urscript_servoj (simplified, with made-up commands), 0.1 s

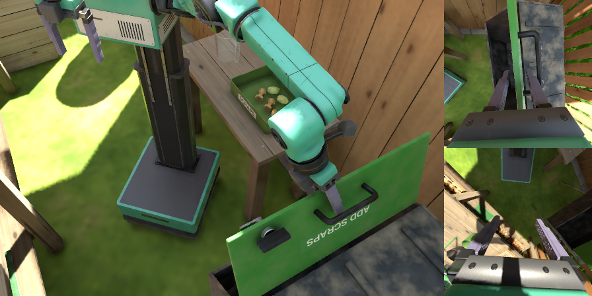R joints 127 17 -81 105 130 -99 94, 329 41 1262, 0 0 -100, 0 100 0, 80. L joints 127 29 136 47 0 60 93, 465 622 1131, -4 44 -90, 68 67 30, 36. Torso joints 856. Camera 849 510 1756, -58 -16 -80, -27 96 0
right: servoj([2.2187, 0.2975, -1.4056, 1.8240, 2.2675, -1.7220, 1.6343])
right: rq_move(0)
left: servoj([2.2188, 0.5001, 2.3682, 0.8132, 0.0043, 1.0513, 1.6230])
left: rq_move(140)
set_torso([0.856])

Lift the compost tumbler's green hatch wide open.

right: servoj([2.2182, 0.3004, -1.4060, 1.8282, 2.2671, -1.7202, 1.6350])
left: servoj([2.2684, 0.4287, 2.2743, 0.8857, 0.0882, 1.0630, 1.5741])
